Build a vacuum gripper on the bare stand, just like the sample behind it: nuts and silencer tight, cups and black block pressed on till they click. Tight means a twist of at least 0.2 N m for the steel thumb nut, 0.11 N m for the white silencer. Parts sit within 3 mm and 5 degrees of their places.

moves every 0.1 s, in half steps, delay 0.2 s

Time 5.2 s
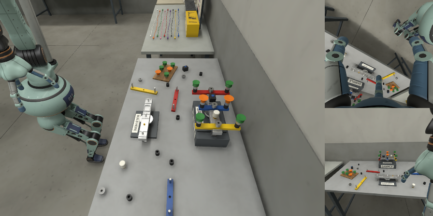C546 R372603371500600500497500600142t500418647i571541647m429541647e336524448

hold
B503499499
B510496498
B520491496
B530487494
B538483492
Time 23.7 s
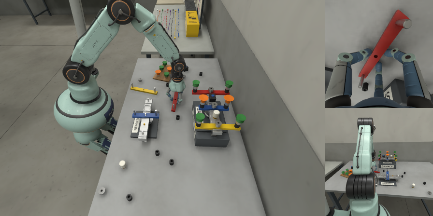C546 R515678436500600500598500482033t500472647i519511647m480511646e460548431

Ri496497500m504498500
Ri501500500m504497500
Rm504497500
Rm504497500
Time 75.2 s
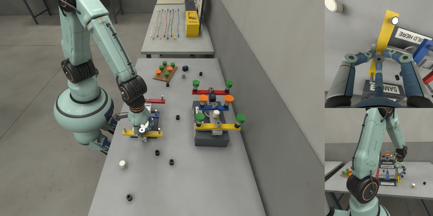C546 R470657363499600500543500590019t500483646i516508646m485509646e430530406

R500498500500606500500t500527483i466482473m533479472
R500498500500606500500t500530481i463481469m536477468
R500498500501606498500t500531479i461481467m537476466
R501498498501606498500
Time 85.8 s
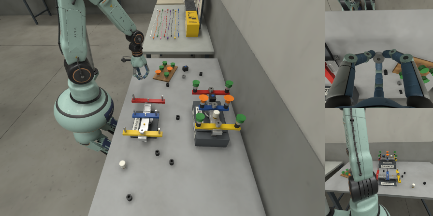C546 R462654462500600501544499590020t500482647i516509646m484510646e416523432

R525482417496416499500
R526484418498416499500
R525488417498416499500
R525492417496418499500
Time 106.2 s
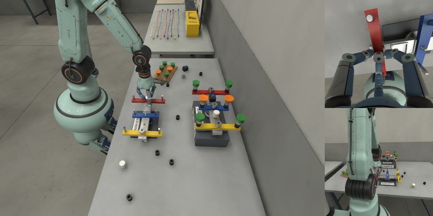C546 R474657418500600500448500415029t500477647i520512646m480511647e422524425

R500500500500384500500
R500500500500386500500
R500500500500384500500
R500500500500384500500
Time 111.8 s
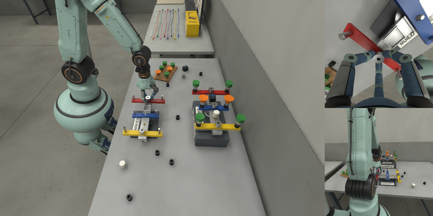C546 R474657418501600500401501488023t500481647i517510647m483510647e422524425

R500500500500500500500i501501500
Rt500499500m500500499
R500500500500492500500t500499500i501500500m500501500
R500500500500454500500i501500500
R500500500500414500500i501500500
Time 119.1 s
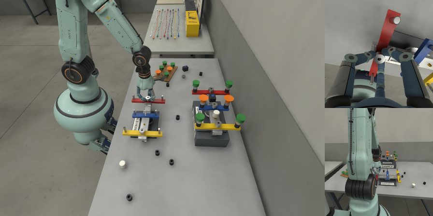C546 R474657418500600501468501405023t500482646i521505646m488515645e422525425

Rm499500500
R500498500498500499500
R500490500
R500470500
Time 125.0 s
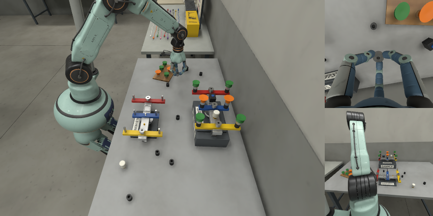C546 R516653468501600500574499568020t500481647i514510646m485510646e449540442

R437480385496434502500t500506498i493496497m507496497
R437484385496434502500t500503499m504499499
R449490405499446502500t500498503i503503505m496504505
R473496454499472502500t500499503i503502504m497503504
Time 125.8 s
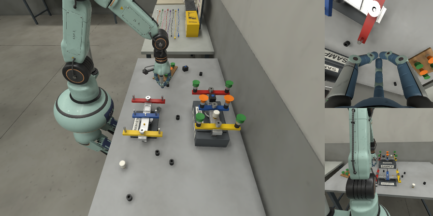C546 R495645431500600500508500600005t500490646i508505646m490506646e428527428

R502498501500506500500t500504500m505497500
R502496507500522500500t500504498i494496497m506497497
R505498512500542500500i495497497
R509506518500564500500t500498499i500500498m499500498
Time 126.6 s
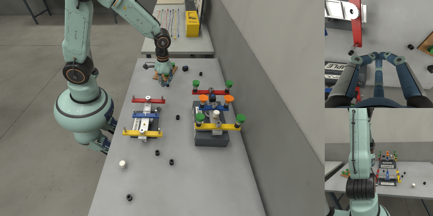C546 R497647435500600500559500580009t500486647i510506646m489506646e432528429

R512522523501588498500m497502500
R512524523500586500500
R512526523500586500500
R512528523501584498500
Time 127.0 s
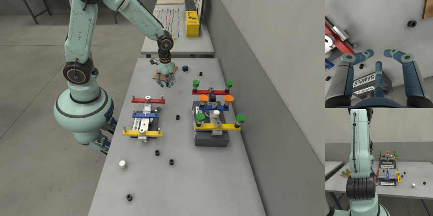C546 R500652440500600500596500527029t500477647i519511646m480511647e437531431

R511528522501580498500
R509526518501566498500
R507522514501552498500
R505518509502538501500
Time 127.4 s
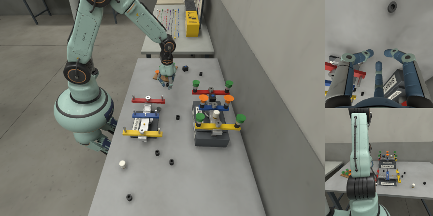C546 R503658445500600500594500466029t500477647i520512646m480511647e442534433

R503514505500522500500
R502508501500510500500
hold
hold
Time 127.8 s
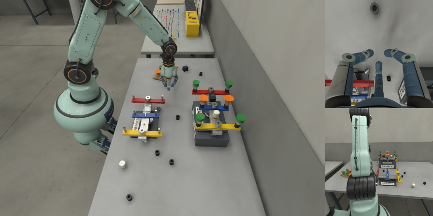C546 R504661447500600500583500445029t500477647i520512646m480511647e445536434

hold
hold
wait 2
R480504509500506500500t500492500i507504500m493504500
R458508520500512500500t500490500i509505500m491505500
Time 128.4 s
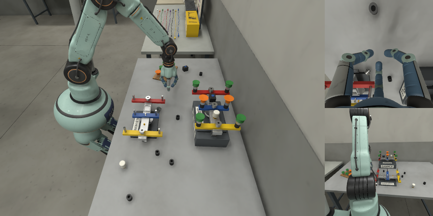C546 R504662447500600500583500444029t500477647i520512646m480511647e445536434

R447508523501514498500
R444508524501514498500
R456508518500512500500
R471506513500508500500
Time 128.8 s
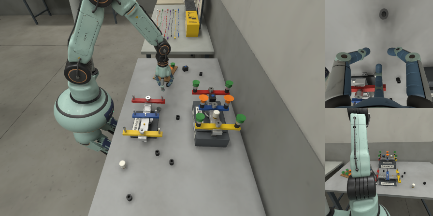C546 R495663451501600500577500437048t500468647i528516646m472516647e441534435

R485502506
hold
hold
hold
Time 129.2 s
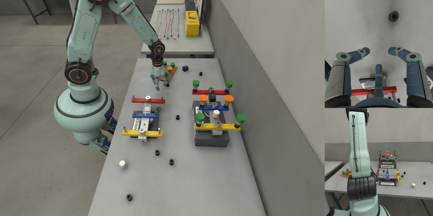C546 R489664453501600500574499433050t500467647i529517646m471516647e438532436

Rt500496501i504502501m496502501
Rt500476503i520512503m479512503
Rt500448496i545526497m455526497
Rt500437484i556532485m446531486
Rt500451479i547527478m454527478
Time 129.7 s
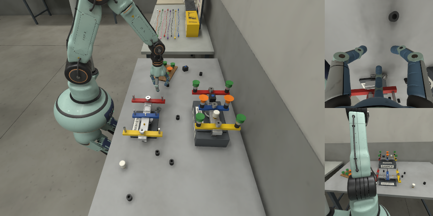C546 R489664453501600500574500433098t500441650i549528650m451528650e438532436

Rt500473483i527515482m473516482
Rt500490492
hold
Rt500495494i501501499
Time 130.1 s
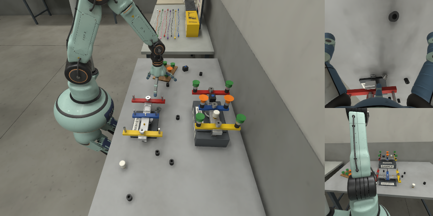C546 R489664453501600500574500433142t500398634i594554630m407554630e438532436

hold
hold
R503524500499504502500
R506546499499508502500
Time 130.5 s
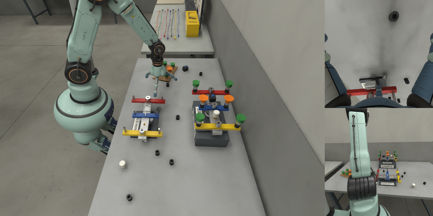C546 R489664453501600500574500433142t500392627i595555629m405555629e438532436

R507558498500508500500
R507558495501508498500
R501544486500506500500
R498528477
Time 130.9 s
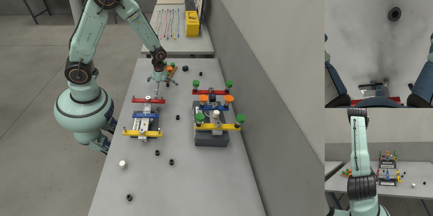C546 R490676453500600500570500429142t500392627i595555629m405555629e448538438

R495520475
R495514478
R499508486
hold
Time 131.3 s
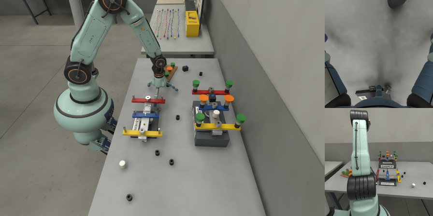C546 R489681448500600500569500428142t500392627i595555629m405555629e451541437

hold
hold
R500500497
R501500493
R500500490
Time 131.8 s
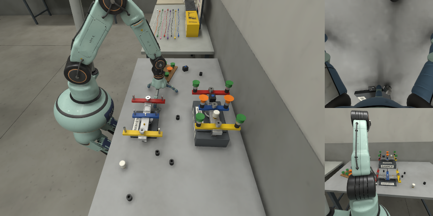C546 R489681447500600500569500428142t500392627i595555629m405555629e451541436

R499498489
R499500489
R499500489
R499500489
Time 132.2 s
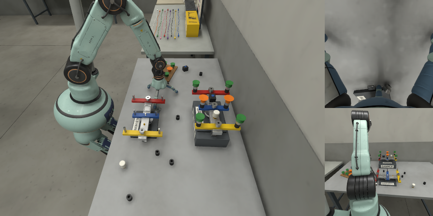C546 R489681445500600500569500428142t500392627i595555629m405555629e451541435

R499500489
R500500487
R503500490
R508500494
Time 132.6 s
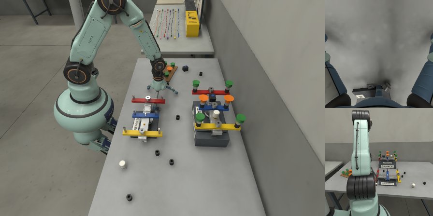C546 R489681443500600500569500428142t500392627i595555629m405555629e451540434

R510500498
R510500500
R512500502
R510500503
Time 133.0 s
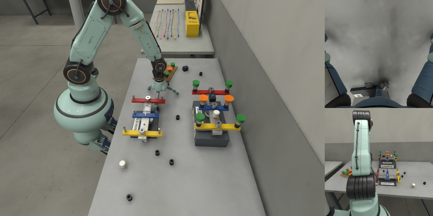C546 R491681441500600500569500428142t500392627i595555629m405555629e452541433

R509500505
R512500505
R512500505
R510500503
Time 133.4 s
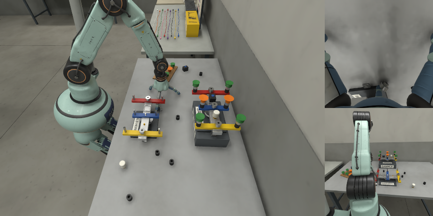C546 R493681442500600500569500428142t500392627i595555629m405555629e452542434

R510500503
R510500503
R511500506
R511500506
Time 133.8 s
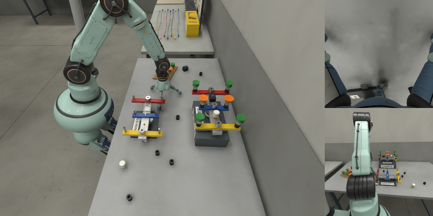C546 R495681443500600500569500428142t500392627i595555629m405555629e453542434

R510500503
R510500503
hold
hold
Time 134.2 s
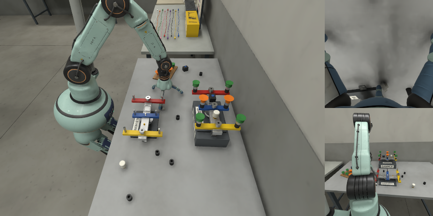C546 R498681444500600500569500428142t500392627i595555629m405555629e454543435

hold
R503500497
R508500496
R511500496
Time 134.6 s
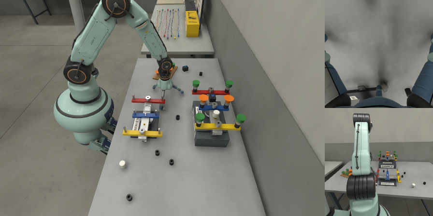C546 R498681444500600500569500428142t500392627i595555629m405555629e454543435

R511500496
R510500498
R511500499
R513500497
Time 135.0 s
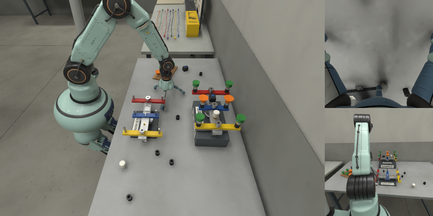C546 R501681443500600500569500428142t500392627i595555629m405555629e455544434

R511500496
R510500498
R510502498
R511502496
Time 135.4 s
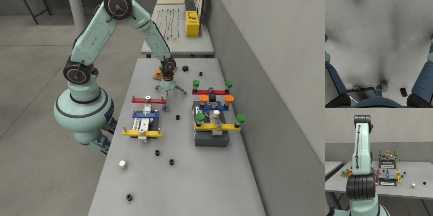C546 R503681442500600500569500428142t500392627i595555629m405555629e456545434

R513500497
R510498498
hold
R500500500
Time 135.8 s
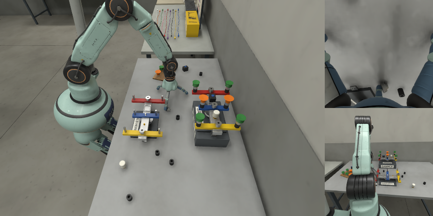C546 R505681442500600500569500428142t500392627i595555629m405555629e457546434

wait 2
R503500500
R506502499
R510502498
R513500497
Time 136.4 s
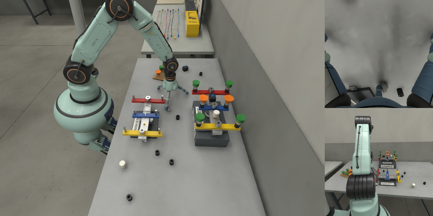C546 R506681442500600500569500428142t500392627i595555629m405555629e458546434

R513500497
R510500498
R510500498
R513500497
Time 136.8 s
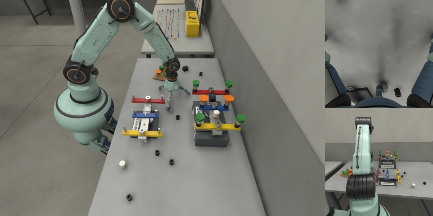C546 R509681441500600500569500428142t500392627i595555629m405555629e459547433

R510498498
R504494498
R503490500
R503490500
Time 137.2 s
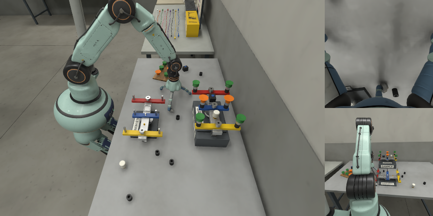C546 R510681441500600500569500428142t500392627i595555629m405555629e459548433

R506492499
R506492499
R504494498
R504494498
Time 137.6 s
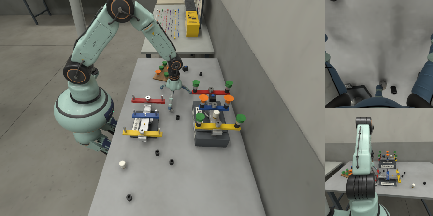C546 R511679441500600500569500428142t500392627i595555629m405555629e459547433

R507496498
R507496498
R507496498
R508496499
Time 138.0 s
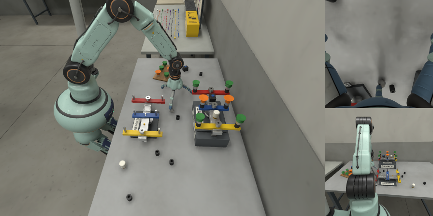C546 R513678440500600500569500428142t500392627i595555629m405555629e458547433

R507498498
R507498498
R507496498
R507496498
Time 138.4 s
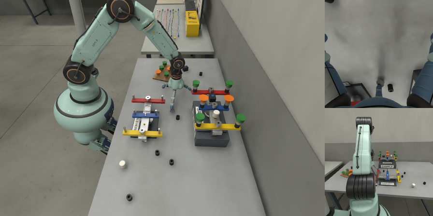C546 R514677440500600500569500428142t500392627i595555629m405555629e459547433

R507498498
R507500498
R507498498
R506496499
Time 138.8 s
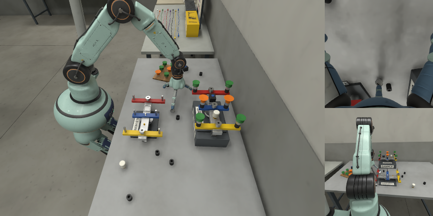C546 R516676439500600500569500428142t500392627i595555629m405555629e459548432

R503496500
hold
hold
hold
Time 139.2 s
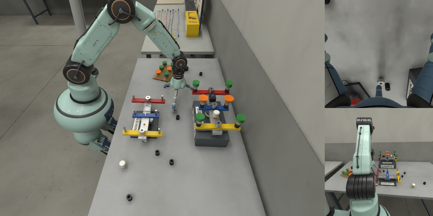C546 R517676439500600500569500428142t500392627i595555629m405555629e459548432

R500480500
R500462500
R498454499
R500454500502500501500
R500464500
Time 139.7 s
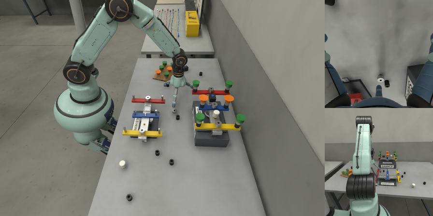C546 R517670439500600500569500428142t500392627i595555629m405555629e455544432

R500476500
R500488500
hold
hold
